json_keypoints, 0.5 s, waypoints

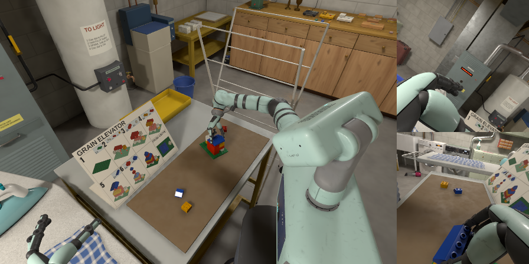R 344 -477 99, -41 37 -84, 67 74 0, 40, tips 13 6 105, 12 79 107, 5 37 53. L 508 205 495, 17 -98 -13, -98 -18 3, 81, tips 13 10 103, 18 -89 104, 3 -89 105. Base. Camera 228 335 893, 19 -71 -68, -97 -24 -1
{"right": {"points": [393.3, -521.0, 198.9, 324.3, -499.1, 98.6, 364.5, -454.6, 98.6], "thumb": [13.0, 5.5, 105.1], "index": [12.3, 78.7, 106.7], "middle": [5.4, 37.5, 53.0]}, "left": {"points": [487.7, 322.5, 510.9, 458.8, 196.5, 496.5, 557.8, 214.2, 493.7], "thumb": [12.7, 10.3, 103.3], "index": [17.8, -89.0, 104.3], "middle": [3.4, -89.5, 105.3]}, "base": [0.0, 0.0, 0.000]}

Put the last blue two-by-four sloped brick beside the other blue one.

{"right": {"points": [393.4, -520.5, 190.7, 329.4, -493.1, 90.4, 359.7, -459.8, 90.3], "thumb": [13.6, 18.3, 104.6], "index": [12.3, 70.8, 108.0], "middle": [5.4, 37.5, 52.9]}, "left": {"points": [487.3, 322.9, 510.8, 458.4, 196.9, 496.6, 557.4, 214.6, 493.8]}, "base": [0.1, 0.0, 0.000]}
